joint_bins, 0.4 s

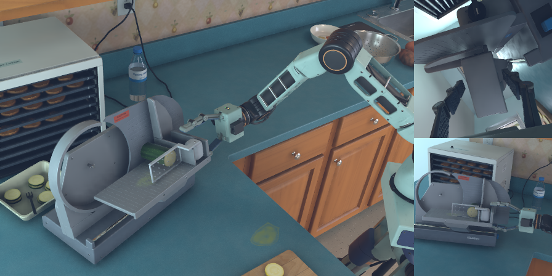R joints 12 51 -12 99 110 85 -45, 680 33 172, 64 77 -6, -21 10 -97, 88. Torso joints 405. Camera 511 1172 1069, 8 -79 -60, -98 -16 8

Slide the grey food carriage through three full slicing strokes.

146 117 114 142 107 151 128 162 128
